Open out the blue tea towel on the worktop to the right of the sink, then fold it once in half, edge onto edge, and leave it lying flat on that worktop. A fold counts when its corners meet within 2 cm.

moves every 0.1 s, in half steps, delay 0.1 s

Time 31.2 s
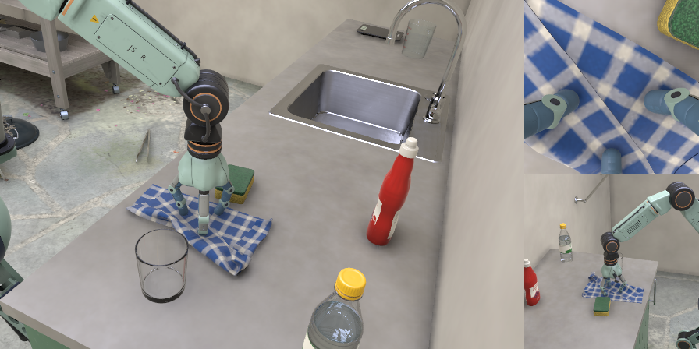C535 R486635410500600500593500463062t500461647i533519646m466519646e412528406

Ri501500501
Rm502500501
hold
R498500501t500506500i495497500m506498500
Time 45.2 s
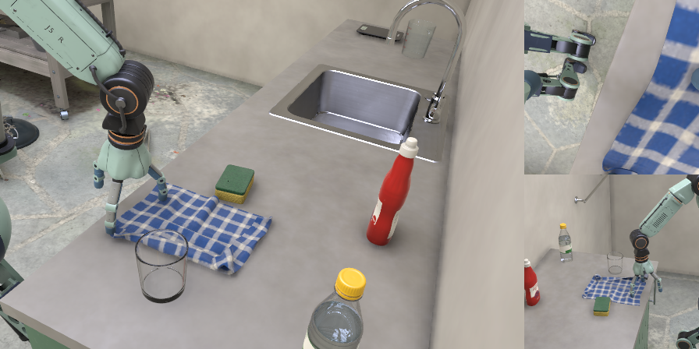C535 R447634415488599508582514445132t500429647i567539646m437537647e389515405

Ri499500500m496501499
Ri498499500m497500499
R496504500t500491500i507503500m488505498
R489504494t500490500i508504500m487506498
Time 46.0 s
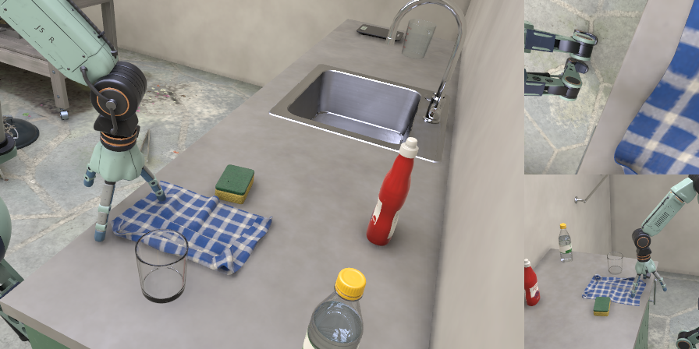C535 R444635413488599508582515445142t500418647i577544645m425543645e387514405

Ri496497502m503498501
Ri495497502m502499500
Ri494497502
R500498500t500505500i490495502m506497500
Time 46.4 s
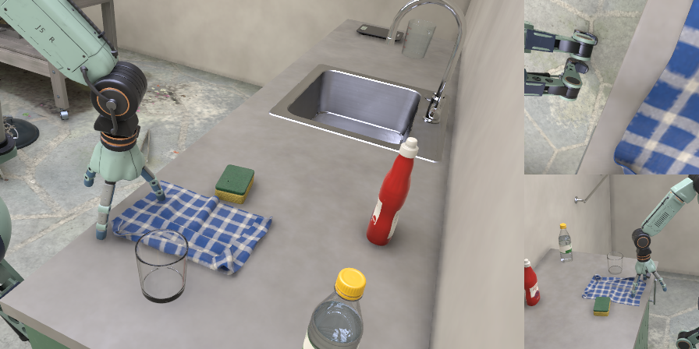C535 R444635413488599508582515445142t500419647i575543645m429541646e387514405

R499480498t500512500i486492501m511494500
R502458499t500511500i488494501m511494500
R517440499500502500500t500509500i490495500m510494500
R540434496499506498500t500506500i490495500m510494500
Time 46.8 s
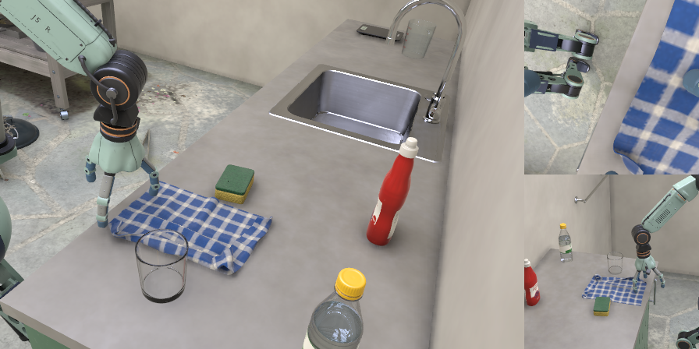C535 R445628413487599508582515445123t500430647i561535647m441534647e385513405

R567448493498512496500t500505500i491495500m511494500
R586468491499514494500t500505500i491494500m510494500
R595476492499516494500t500506500i491494500m510494500
R596478489501514491500t500508500i490494500m511494500
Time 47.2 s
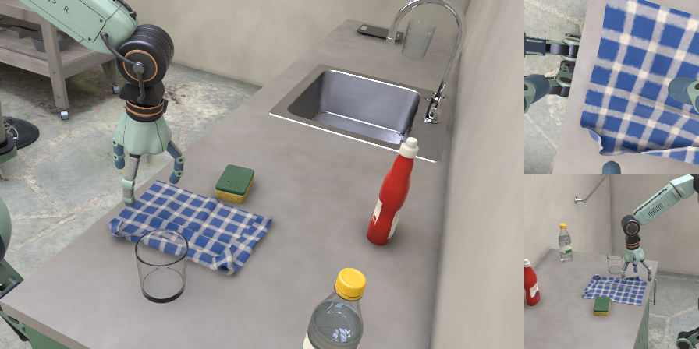C535 R461618411492599509577512438101t500437647i550529647m453527647e387514404

R592488482502498488500t500509500i490495500m511494500
R591498474500482485500t500509500i490494500m510494500
R589510464501464482500t500509500i490494500m510494500
R584518457500452480500t500508500i489494500m510494500
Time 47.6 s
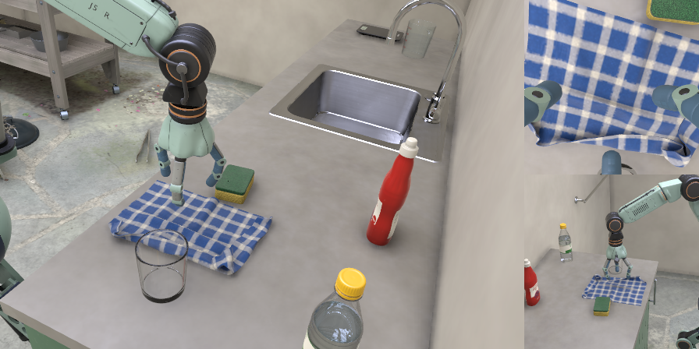C535 R481616406500600509582505442075t500448647i538522647m465520647e399520404

R581520456499448478500t500511500i489494500m511494500
R575518461498450479500t500512500i489494500m511494500
R560514468497460484500t500512500i489493500m511494500
R543510477497472488500t500513500i490494500m505497500
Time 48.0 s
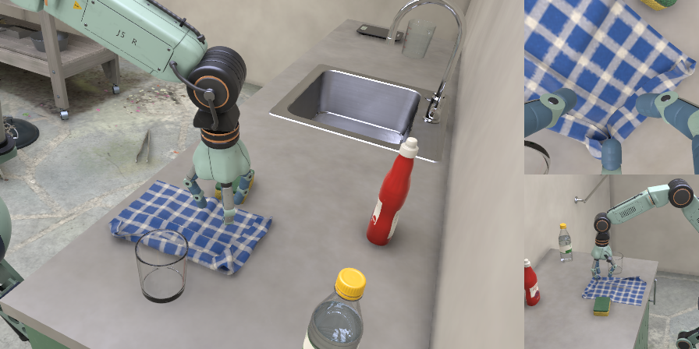C535 R499620397510599510597493477047t500461647i525515647m477513647e410527400

R520506487497484493500t500513500i494497500m504498500
Rt500513500i496498500m502499500
Rt500503499i494497498m506497498
Rt500505499i499499499m501499499
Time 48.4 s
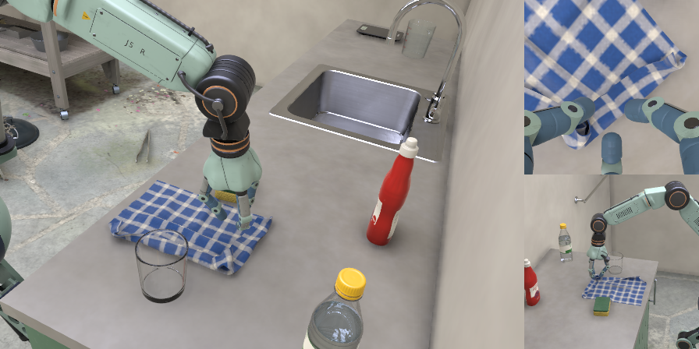C535 R503621395513599510598489487026t500477647i518510647m482510647e413530399

R501504502
R501522502m498501501
R500544500
R499554498
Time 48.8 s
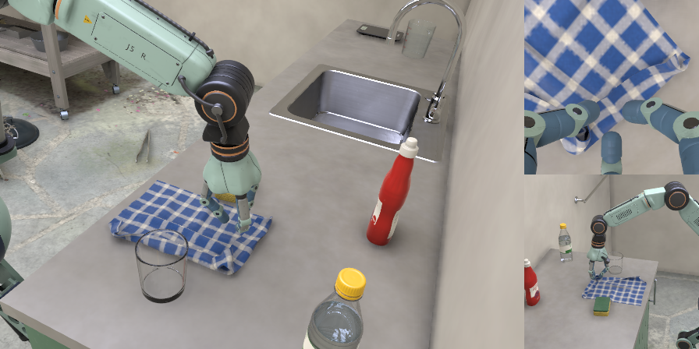C535 R503624395513599510598488486023t500480646i517509646m483510646e414530399

R500554500
R500544500
R500530500
R500514500
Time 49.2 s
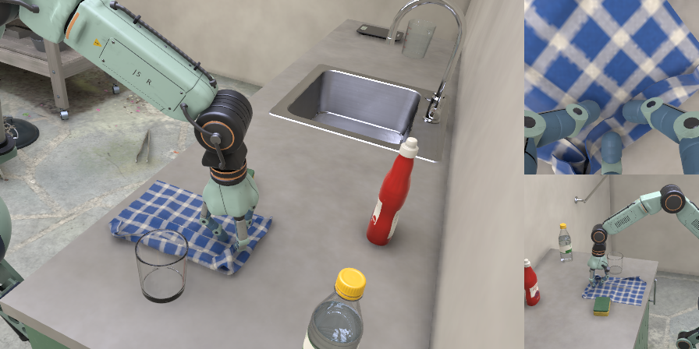C535 R503635395513599510598489486023t500480646i517510646m483510647e417533398

hold
Rt500499501
hold
Rt500492501i506504500m494503500
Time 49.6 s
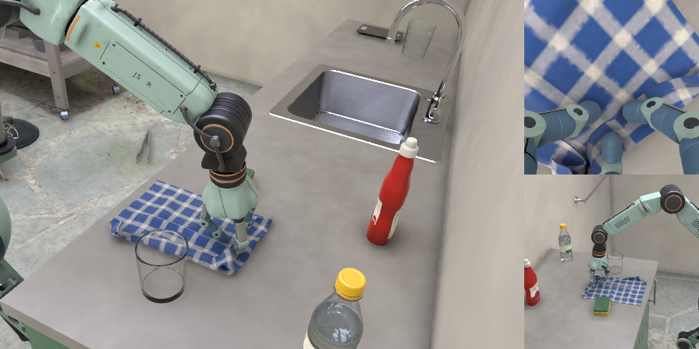C535 R503635395513599510598488486023t500481646i517510646m483510646e417534398

R510504502503492501500t500487501i509505500m489505500
R518504501503486503500t500485501m488506500
R513504501t500486501m490506500
Rm493505500
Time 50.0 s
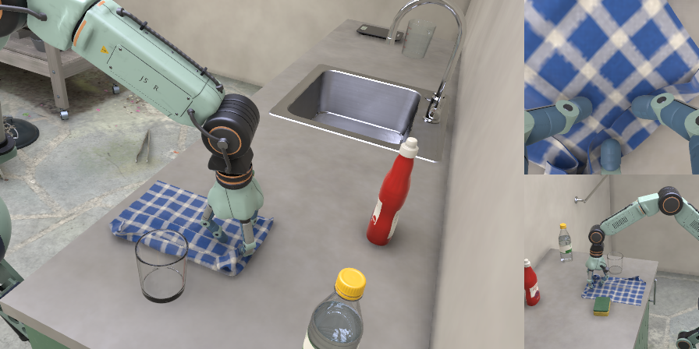C535 R505635395511599512599490492041t500472646i525514646m475514646e419536398

Rt500494501i499500500m497503501
Rt500503500i494497498m505498499
Rt500506499i491495497m509495498
Rt500506499
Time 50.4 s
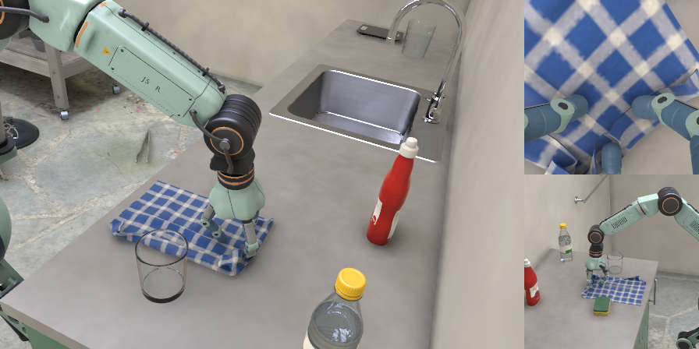C535 R505635395511599512599490492041t500470645i522513645m474515645e420536398

R509502501500496500500t500502500i499499500m503498500
R518500501501494502500t500493502i508505502m494503502
R516500502501494502500t500487502i515509503m487507503
Rt500488502i514508502m487507502
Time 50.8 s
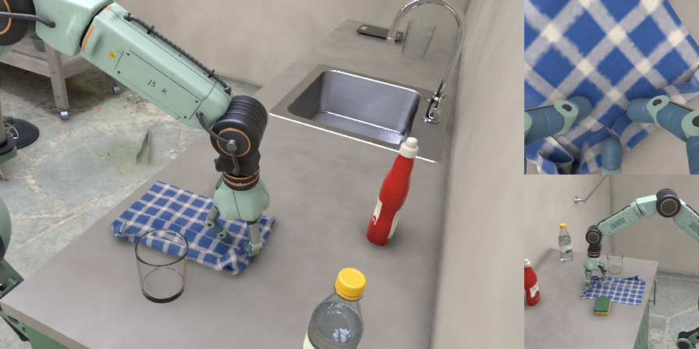C535 R507635395509599512599491495038t500471645i522513645m477513645e421538398

Rt500489501m489507501
Rt500490501m490506501
R500504500t500491501m491506501
Rt500492501
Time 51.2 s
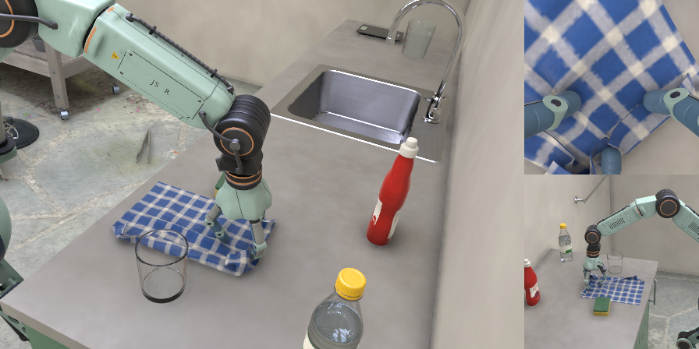C535 R508635395510599512600491496060t500463646i533519647m467519646e422539398

R504504500t500482501i509505500m484510501
R513504501503498501500t500480500m483510500
R513504501503496501500t500482500m484509500
R507506501t500487500m489507500
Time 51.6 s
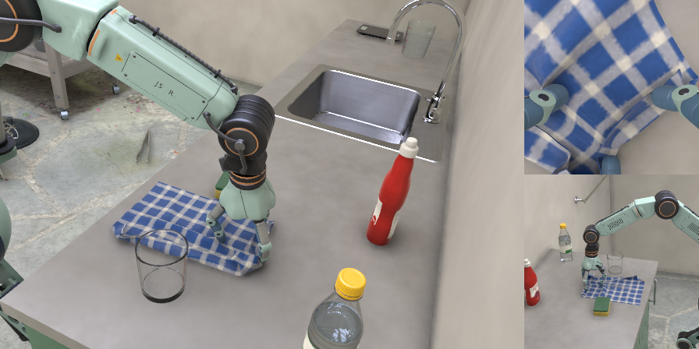C535 R509635395509599513600491497082t500449646i540523647m457524646e423540398

Rt500496500i498499500m496503501
Rt500506500i493496499m507497500
Rt500511500i490494499m512494500
Rm512494500
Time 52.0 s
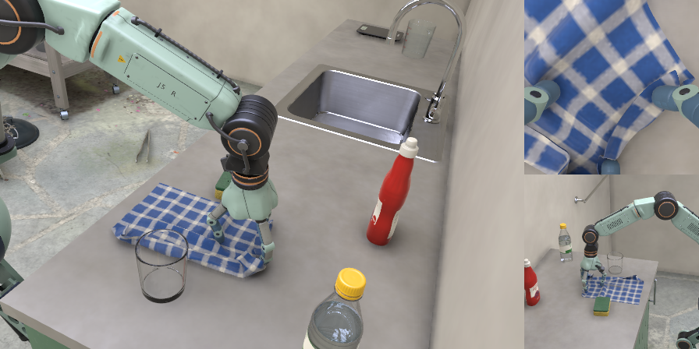C535 R510635395509599513600491498082t500447646i538522646m456525646e424541398

R504504500t500506500i496498500m507496500
R513504501500498500500t500498501i505503501m497501501
R516502502t500491500i514508501m488507501
R510504502t500489500i518510501m485509501
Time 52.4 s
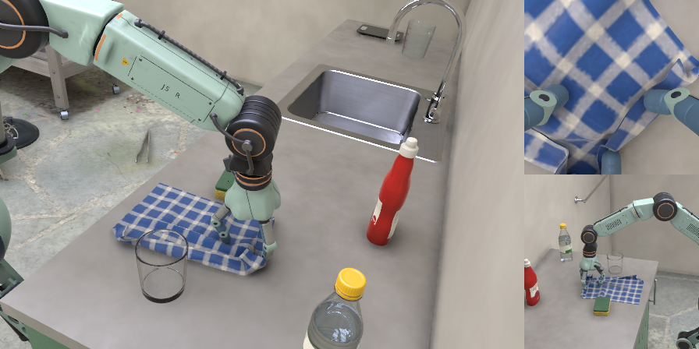C535 R512635395509599512600492499072t500451647i535520646m463521646e425542398

R504504500t500491500m486509500
Rt500493500m487508500
R500504500503500501500t500494500m488507500
Rm489507500
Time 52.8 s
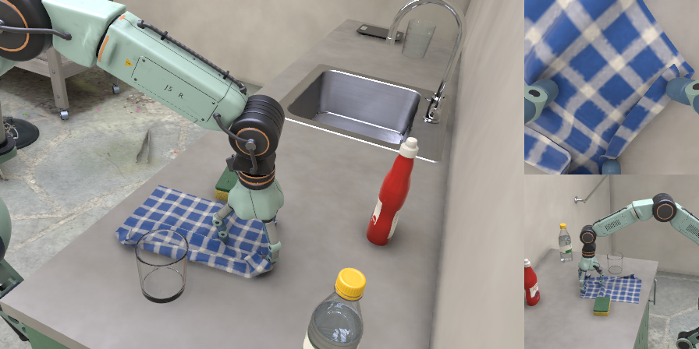C535 R513635395509599512600491499097t500443647i550529647m453527646e426543398

Rm491505499
Rt500501500
R502506499t500495500i505503500m490505499
R510504498501498502500t500490500i509505500m487506499
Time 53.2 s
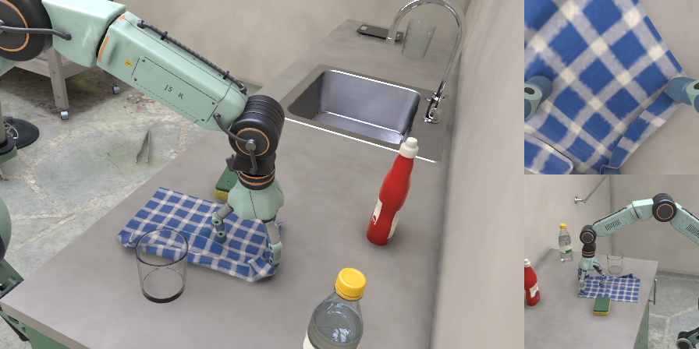C535 R513635395509599513600491499106t500439647i551529647m445532646e426543398

R517504499t500489499m488506499
R513504501i504503499
hold
Rt500499500m500501500
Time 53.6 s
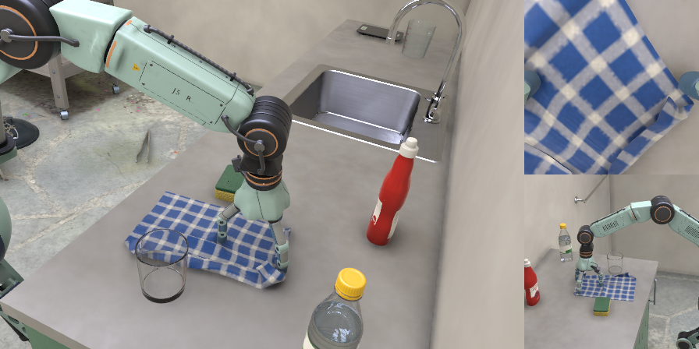C535 R515635395508599512600492500128t500429646i559534647m433538645e428545398

Rm502500501
Rt500503501i498499501m503499502
R500502500501500497500t500508501i493496501m510495503
R498502501499500494500t500511501i490494501m513493503
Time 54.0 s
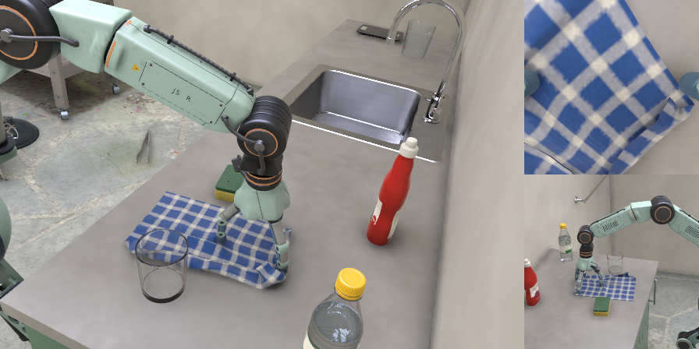C535 R515635395509599512600491500127t500429646i558534647m434537646e428545398

Rm512494502
Rm507496501
Rt500505501
Ri501500500m501500500
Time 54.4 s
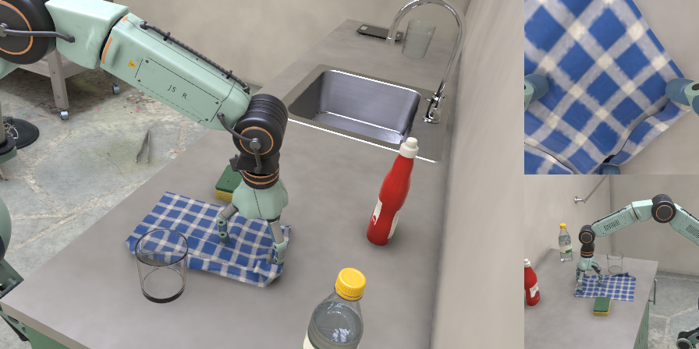C535 R515634395510599512599490500107t500436647i549529648m446531648e427544398

Rt500504500m500500499
hold
R503506503t500499501i504502500m497501500
R504504505500500500500t500492501i510506500m492504500
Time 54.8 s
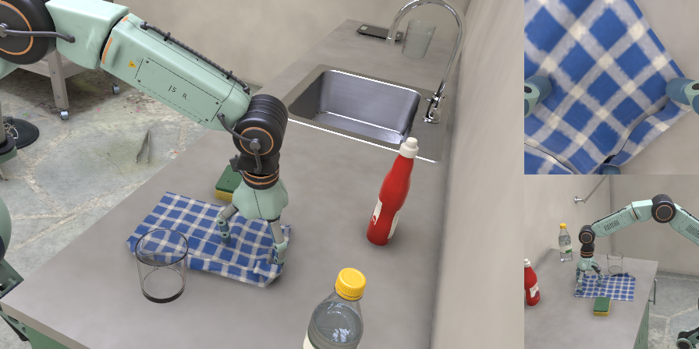C535 R515634395510599512599490500106t500438647i550529648m446531647e427544398

R504504505t500491500i514508499m490506499
Rt500489499i512507499m491505499
Rt500490499m494504499
Rt500491499m496503499
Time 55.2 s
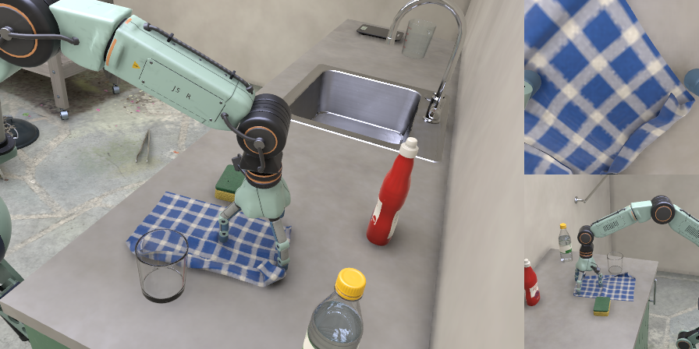C535 R515634396510599512600490500131t500428647i564537647m436537647e427545398

Rt500494499m497502499
Rt500497499m500500499
R501502502t500492498i506503500m496502500
R502502504
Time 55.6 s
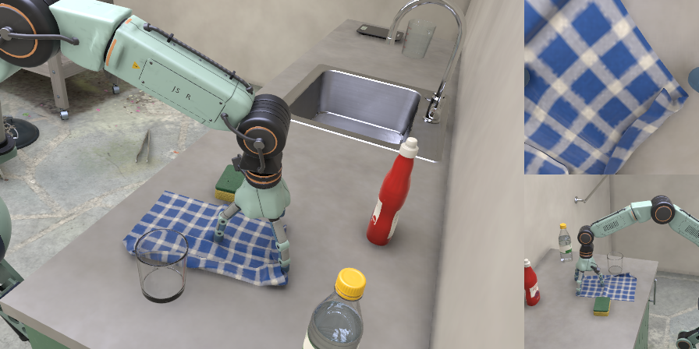C535 R515634396510599512600490500139t500420646i566538647m433539646e427545398

R502502506t500496500
Rt500501501
Rt500504502
Rt500505502
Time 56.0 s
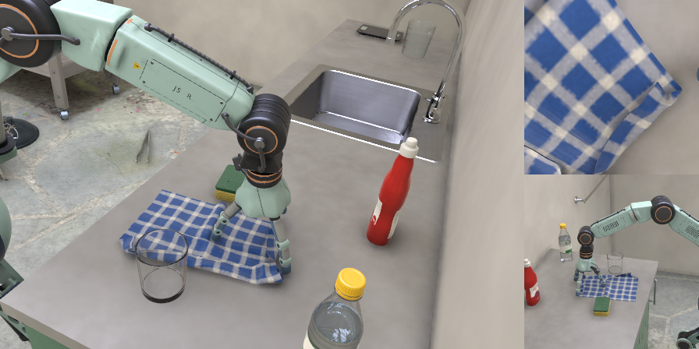C535 R516635397510599512600490500142t500414645i571541647m429541646e428545399

Rt500505502
R502486499t500516502i489494500m511494500
R502460499
R482448503500500500500t500512500i491495499m510494500
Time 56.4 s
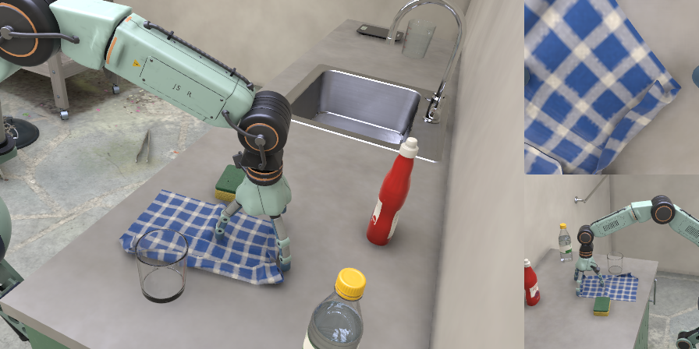C535 R516632397510599512600490500134t500425647i565537648m435537647e427545399

R446454512495500504500t500506499i492496499m510494499
R420470517492500506500t500505500i491495500m510494500
R405486521491500508500t500505500i490494500m510494500
R400498521491500508500t500506500i490495500m505497500
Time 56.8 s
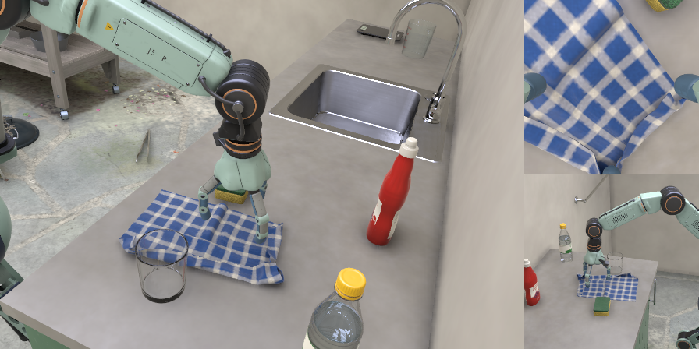C535 R503624400507599508600493500109t500435647i554531647m448530646e418534401

R398502522491500508500t500507500i496498500m505497500
R400510521491500508500t500508500i496498500
R407524521492500508500t500498500
R426536516496500506500t500501500i492495500m507496500
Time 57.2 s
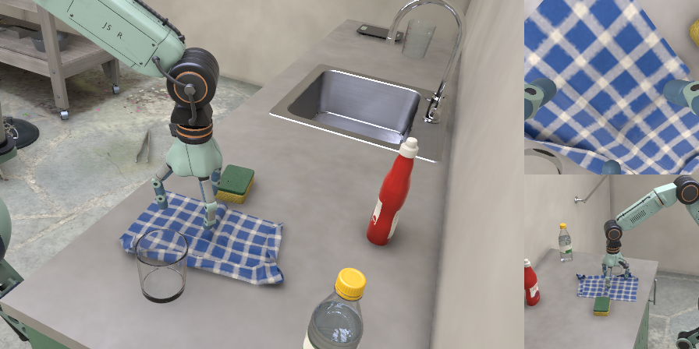C535 R481625405502600501600498500094t500443647i547527647m453527646e404523404

R454544509t500503500i499499500m501500500
R478542505t500506500
R494532502i503502500
R500522500t500502500
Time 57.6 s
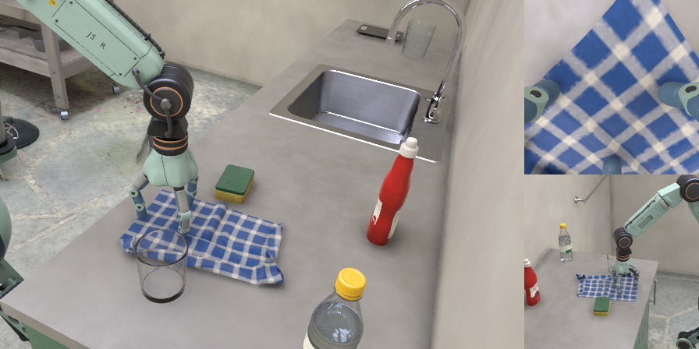C535 R472634407500600500600500500089t500446647i545526647m455526646e400520405

Rm499500500
hold
hold
R490504513
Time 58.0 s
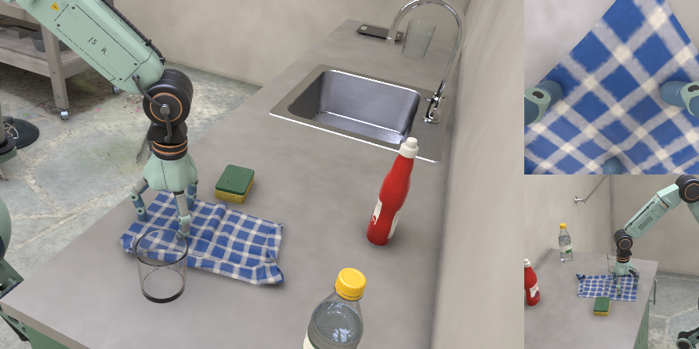C535 R472636407501600500600499500089t500447647i546526646m455526646e402521405

R479504527m498500501
R474504531501502502500
R477504527
R485504515i502499500
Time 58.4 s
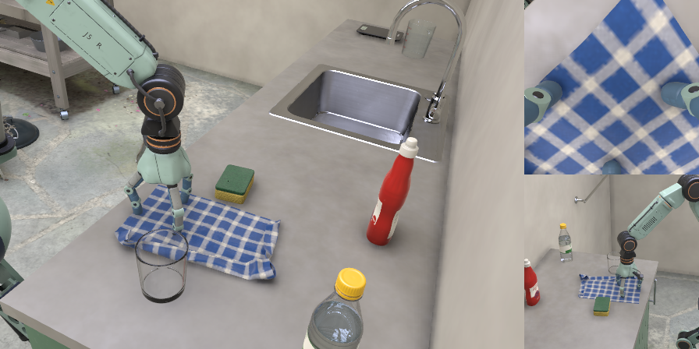C535 R468635412501600500600499499092t500447647i545527647m452528647e399519406

Rt500501500i500498500m501499500
Rt500505500i494496500m506496500
Rt500508499i490494499m510494499
hold
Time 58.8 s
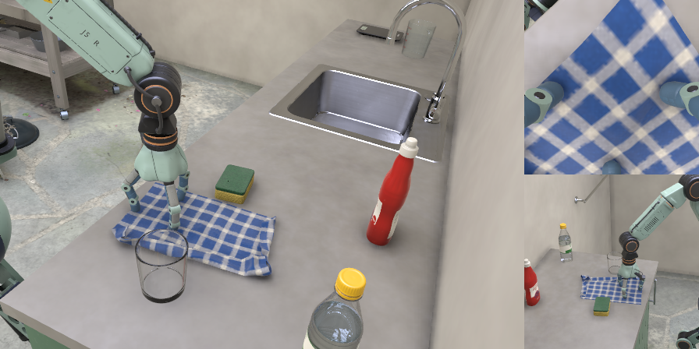C535 R467635413501600500600499499087t500449647i543525646m453527646e398519406

Rt500505500i493496500m507496500
Rt500504500m505497500
Rt500504500i497498500
R501504502
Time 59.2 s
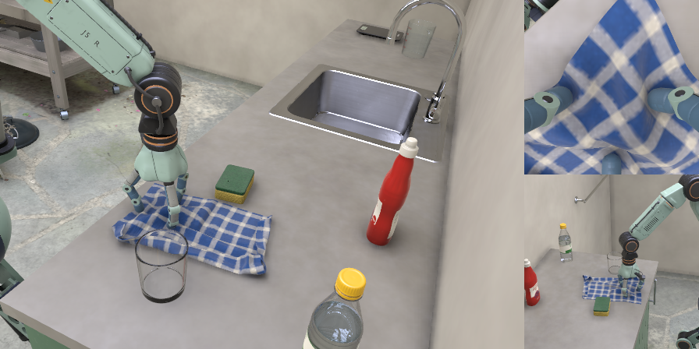C535 R467636413500600500600500499070t500456646i535521646m461522646e398519406

Rt500502500
hold
Rm501500501
Ri500500501
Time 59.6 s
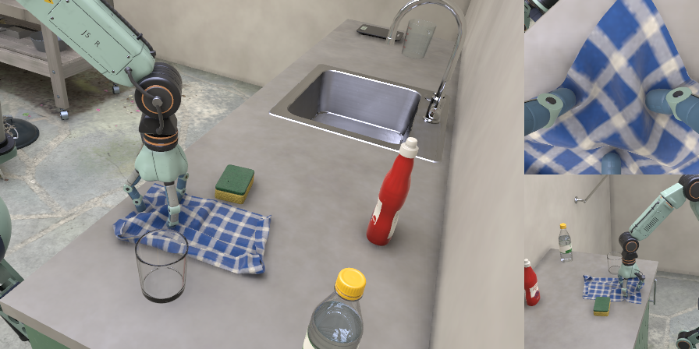C535 R467636413500600500600500499067t500459646i534520646m462522646e398519406

R500494500t500503500i497498500m504498500
R500468500500502500500t500507499i492496499m509495499
R498446494500512500500t500507499i492495498m509495499
R492446486500536500500t500507499i492496499m508496499
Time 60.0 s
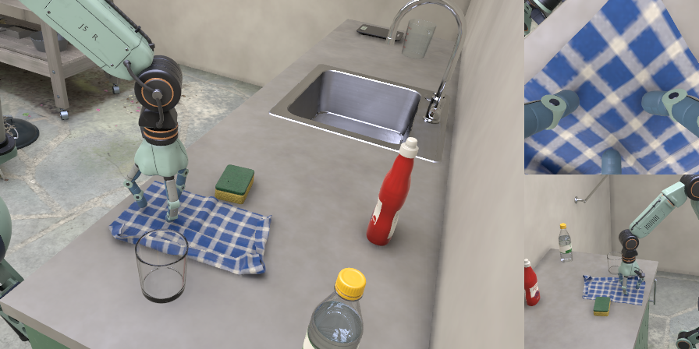C535 R467631413500600500600500498057t500463646i530517645m467519645e397518406

R486458478500556500500t500506499i494496499m506497499
R484472474500564500500t500505501i497498502m504498501
R484484474500568500500t500508502i493496502m507496502
R484488474499568503500t500508502i493496502m507496502
